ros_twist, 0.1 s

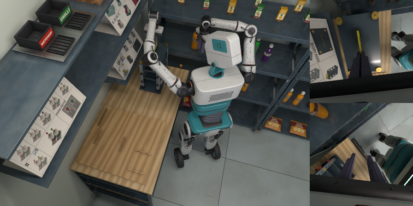R 368 -3 374, 0 0 -100, -96 -26 0, 38. L 458 337 415, 0 0 -100, -50 -87 0, 2. Base. Camera -896 640 1727, 54 -12 -83, -23 -97 -1

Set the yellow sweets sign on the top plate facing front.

right_twist: {linear: {x: 0.000, y: 0.000, z: 0.000}, angular: {x: 0.00, y: 0.00, z: 0.00}}
right_gripper: {position: 0.038}
left_twist: {linear: {x: 0.009, y: -0.004, z: -0.019}, angular: {x: 0.00, y: 0.00, z: 0.00}}
left_gripper: {position: 0.000}
cmd_vel: {linear: {x: 0.000, y: 0.000}, angular: {z: 0.00}}
